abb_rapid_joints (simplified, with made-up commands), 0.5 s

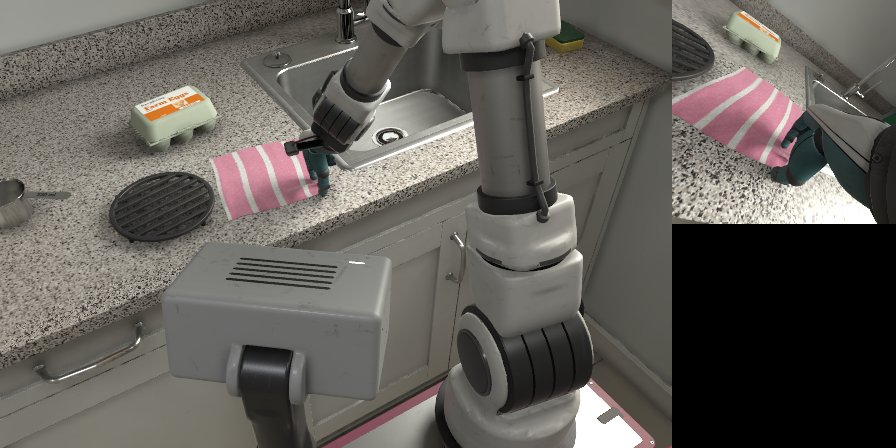R joints 11 17 13 131 -118 11 125, 781 -108 930, 1 0 -100, 98 -17 1, 20, tips 15 23 125, 16 71 126, 6 43 74, -10 41 66. Camera -6 271 1625, 65 -34 -68, -49 -87 -4
MoveAbsJ [11.4,16.9,12.7,131.3,-118.0,10.8,124.6], v10, fine, tool0;
g_MoveTo 19.6;
Set_thumb [14.9,22.6,124.5];
Set_index [15.6,71.2,125.6];
Set_middle [5.8,43.3,74.3];
Set_ring [-10.1,40.6,65.7];

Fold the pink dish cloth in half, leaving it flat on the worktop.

MoveAbsJ [12.0,17.8,13.3,130.9,-118.9,11.2,125.4], v10, fine, tool0;
g_MoveTo 7.9;
Set_thumb [15.6,32.8,122.5];
Set_index [16.0,61.3,123.5];
Set_middle [6.3,43.3,71.8];
Set_ring [-10.1,40.6,63.7];
